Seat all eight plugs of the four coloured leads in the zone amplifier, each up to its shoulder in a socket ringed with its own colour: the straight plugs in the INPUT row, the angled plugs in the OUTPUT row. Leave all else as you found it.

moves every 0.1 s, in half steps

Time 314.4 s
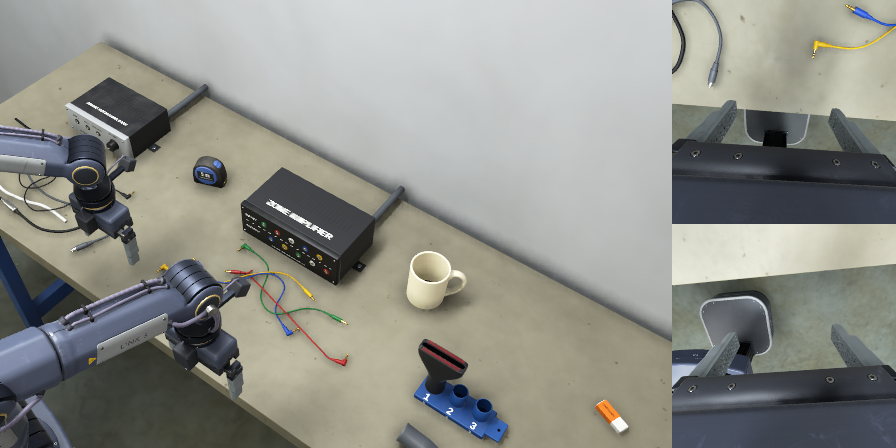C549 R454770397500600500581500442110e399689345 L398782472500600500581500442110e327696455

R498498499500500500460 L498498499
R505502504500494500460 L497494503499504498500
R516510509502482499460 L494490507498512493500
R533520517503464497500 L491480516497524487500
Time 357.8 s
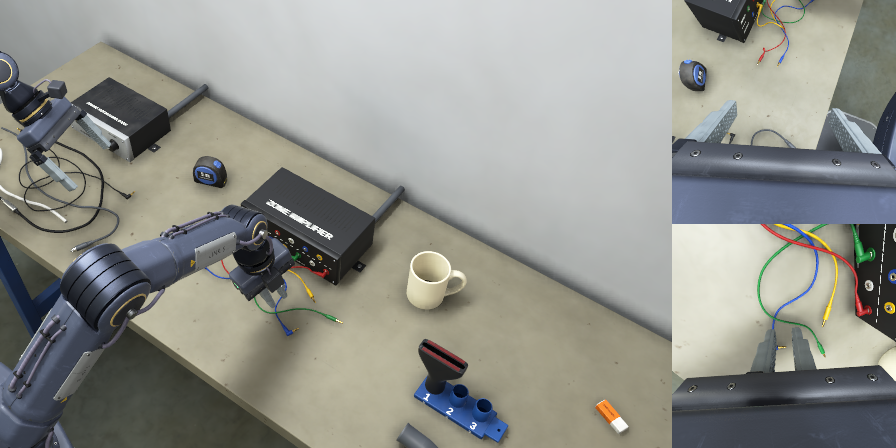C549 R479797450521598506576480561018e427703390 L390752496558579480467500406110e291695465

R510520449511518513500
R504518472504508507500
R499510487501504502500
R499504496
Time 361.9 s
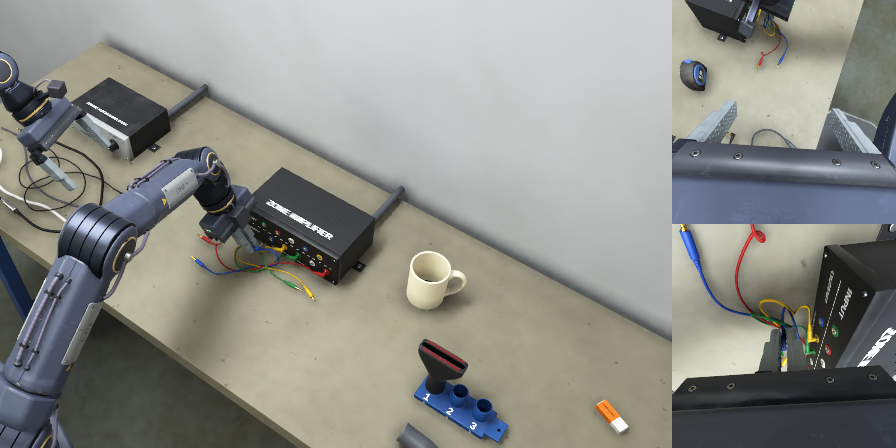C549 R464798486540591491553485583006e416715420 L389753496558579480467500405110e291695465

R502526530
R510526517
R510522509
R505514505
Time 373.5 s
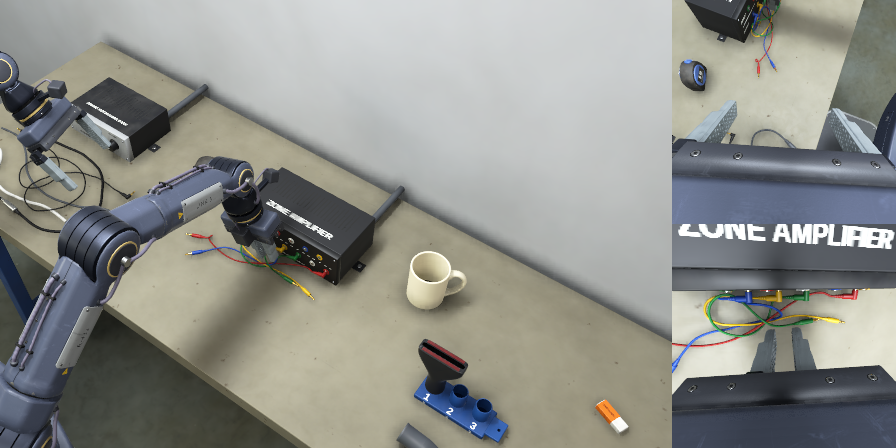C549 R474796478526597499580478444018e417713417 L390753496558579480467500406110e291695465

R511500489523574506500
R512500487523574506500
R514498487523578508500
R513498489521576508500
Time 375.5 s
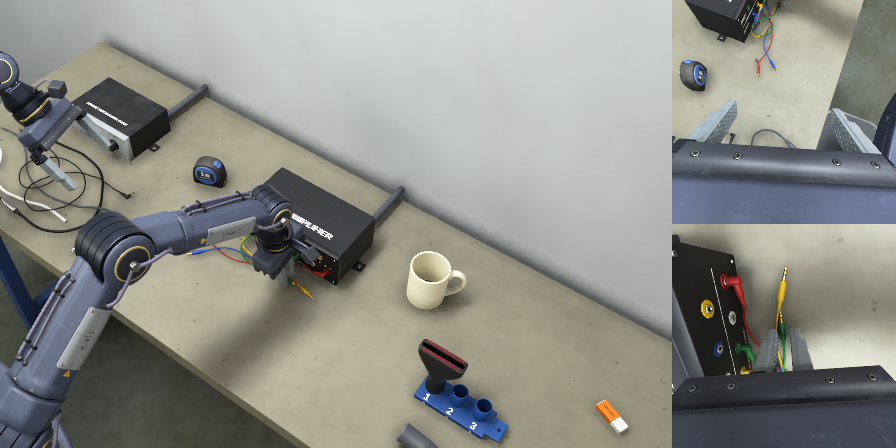C549 R482806472512599508447513416014e422717419 L390753496558579480467500406110e291695465

R502516499
R500512500
R500508500
hold
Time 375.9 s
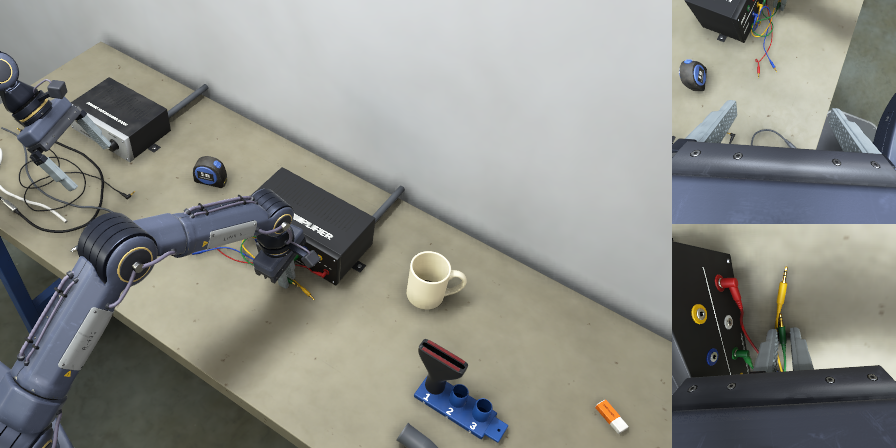C549 R483808472512599508447513416014e423719419 L390753496558579480467500406110e291695465

hold
R501502498500500500486
hold
hold
hold
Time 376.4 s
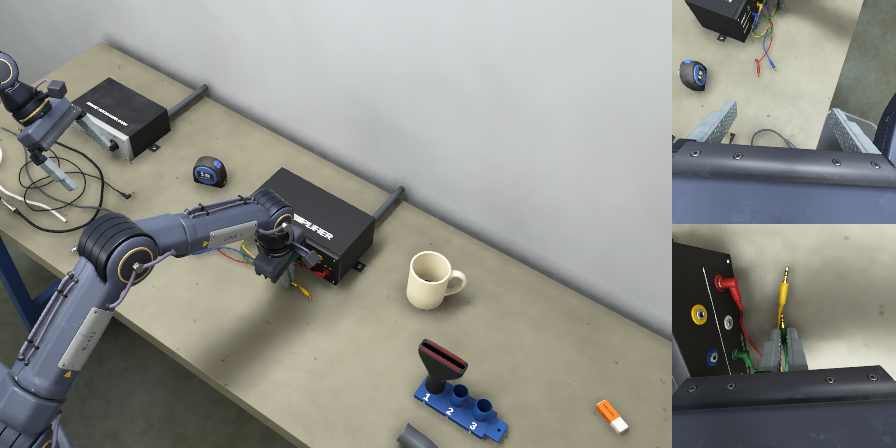C549 R483808472512599508447513416007e423719419 L389753496558579480467500406110e291695465

R499500498
hold
hold
hold
R499492498500498500500
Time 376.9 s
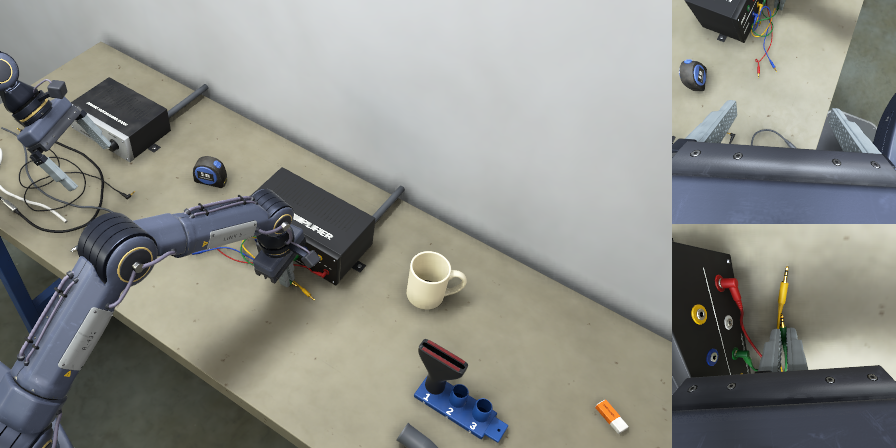C549 R483808472512599508447513416006e423719419 L390753496558579480467500406110e291695465

R496480499500494500500
R490460507498480499500
R480446513497460497500
R472442519495440495500
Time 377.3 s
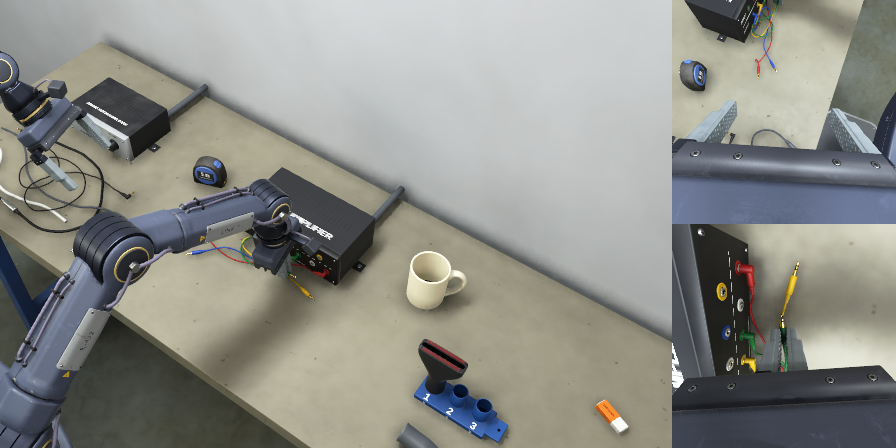C549 R481801474512599508461512409006e421716417 L390753496558579480467500406110e291695465

R464448523493426494500
R461462527493420494500
R459478526493418494500
R459486528493416494500
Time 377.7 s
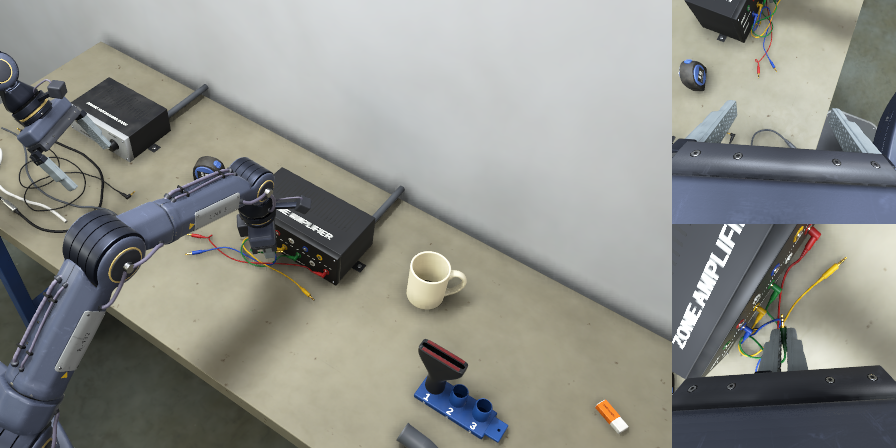C549 R473793480511599510519508402006e420712415 L390753496558579480467500406110e291695465

R459490526495418495500
R463494527496420493500
R468496524496428493500
R476502525497444495500
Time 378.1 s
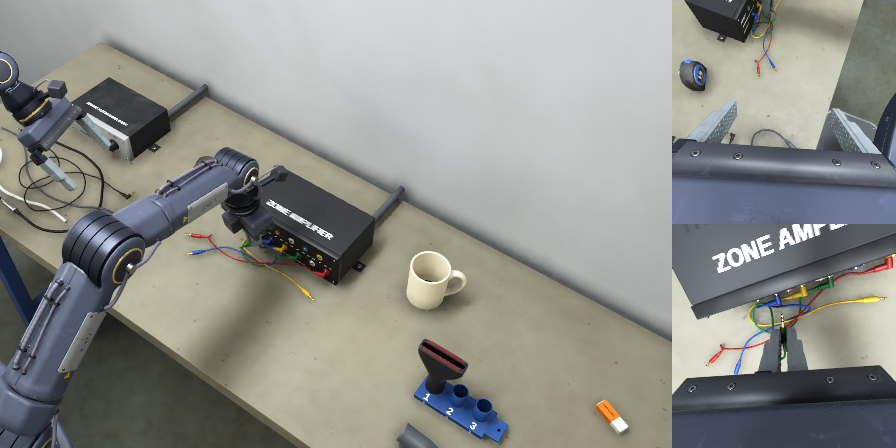C549 R465792486509599513571502430006e420712414 L390753496558579480467500406110e291695465

R490506520499466498500
R500508516499482498500
R504506509
R503504503
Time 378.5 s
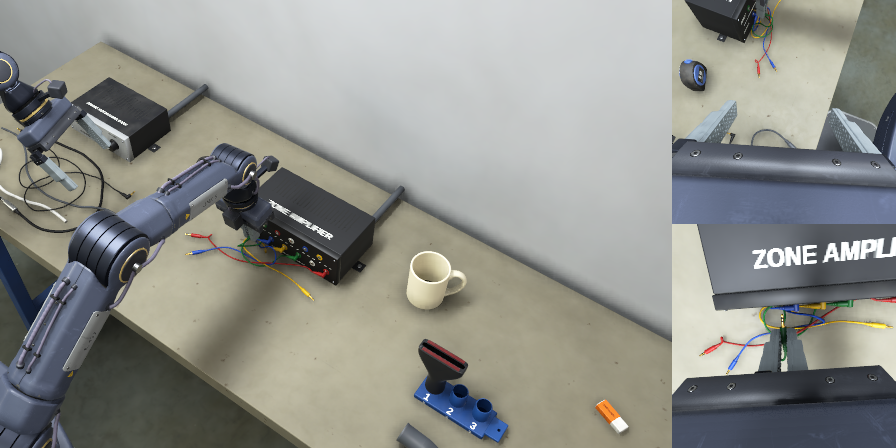C549 R464793490509599513582500442006e421715417 L390753496558579480467500405110e291695465

hold
hold
hold
R500498500502500499500
R501498504
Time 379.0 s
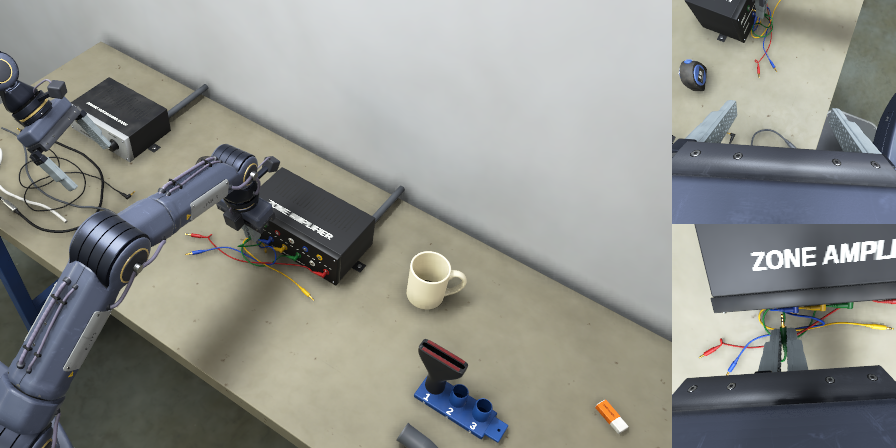C549 R465794490509599514582500442006e421715417 L390753496558579480467500406110e291695465

R502498507502500499500
R504498507
R507498506
R505498505
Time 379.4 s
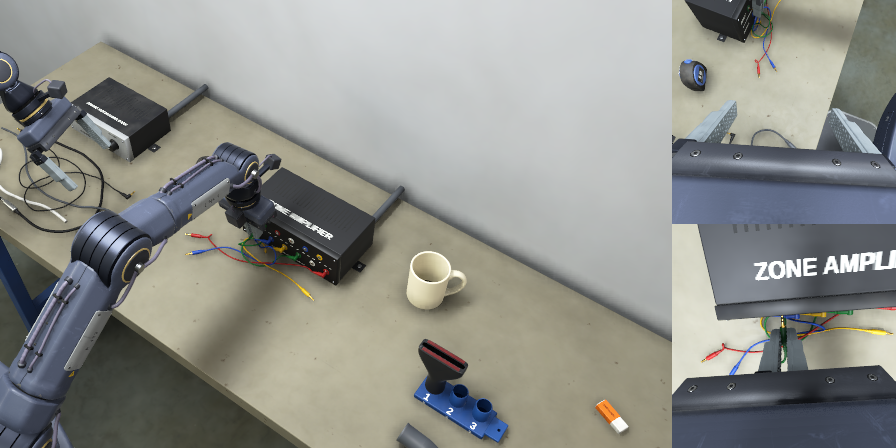C549 R466794492510598514582500442006e421716418 L390753496558579480467500406110e291695465

R505498505
R503498505
hold
hold
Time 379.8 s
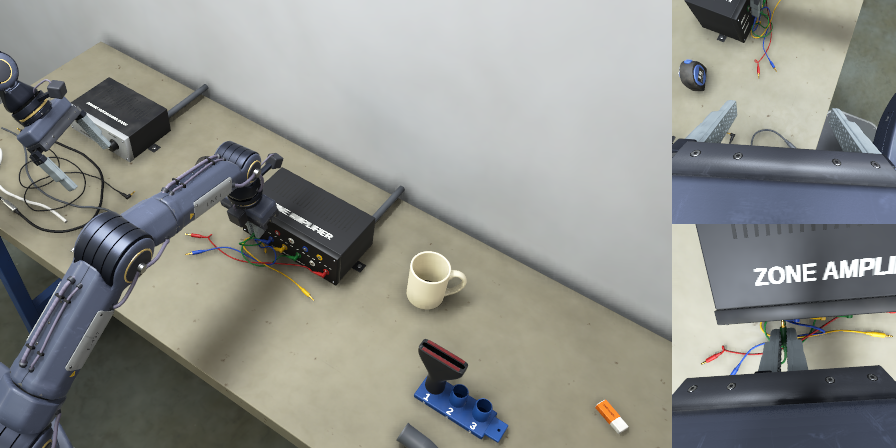C549 R466794492510599514582500442006e422717419 L389753496558579480467500406110e291695465

R503498505502500499500
R504498507
R507498510
R507498512502500499500
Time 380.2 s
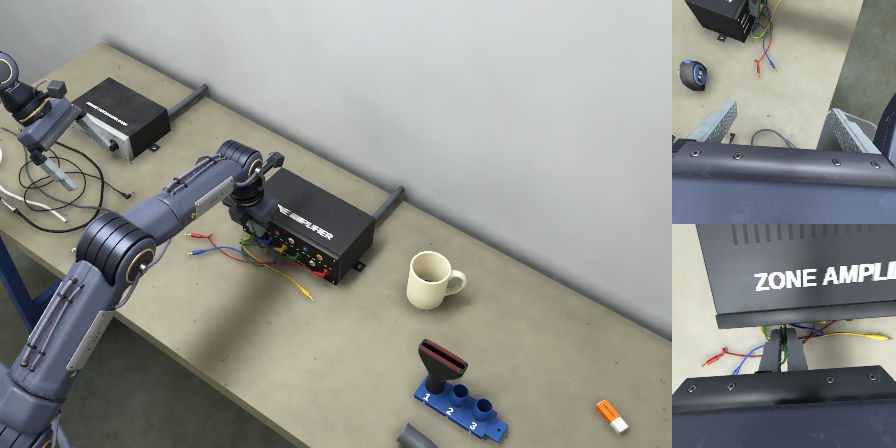C549 R467794493509599514582500442006e422718419 L389753496558579480467500406110e291695465

R509498513
R511498513
R507498510
hold
R503498505
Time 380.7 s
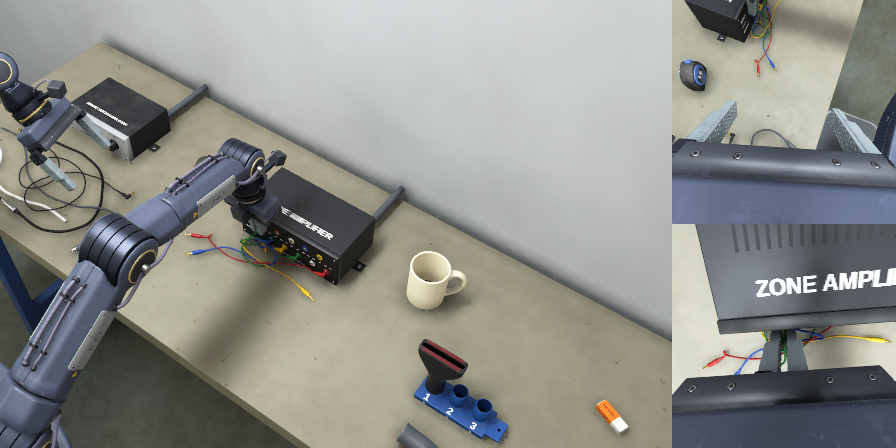C549 R468794494509599514582500442006e423720421 L389753496558579480467500406110e291695465

R501498502
R499498498
R497498497
R497498497500500500500
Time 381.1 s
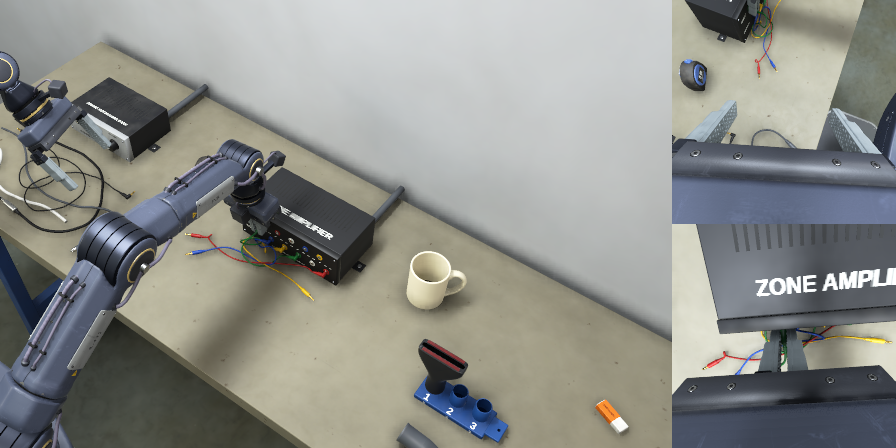C549 R468794494510598515582500442006e422719420 L390753497558579480467500405110e291695465

hold
hold
R497498497500500500510
hold
hold
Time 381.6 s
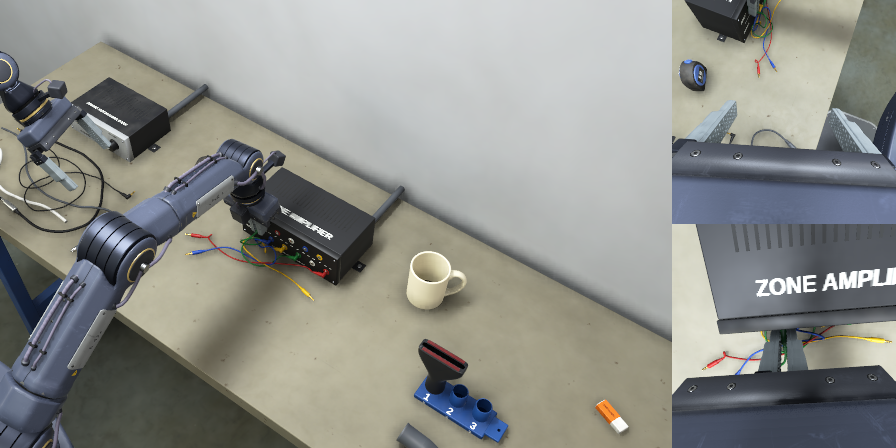C549 R468794494510598515581500442006e422719420 L390753496558579480467500406110e291695465

hold
hold
R499498498
hold
R499490498
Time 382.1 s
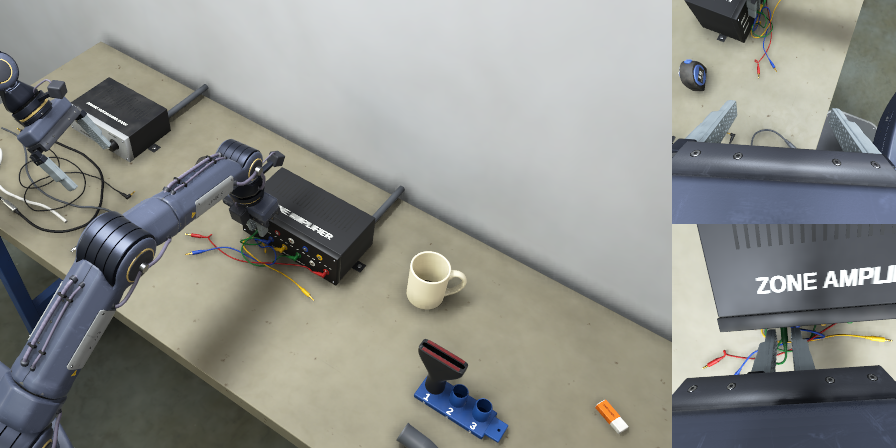C549 R467794494510598514581500442016e422719420 L390753496558579480467500406110e291695465

R497482495
R492474485
R484472477
R482474474
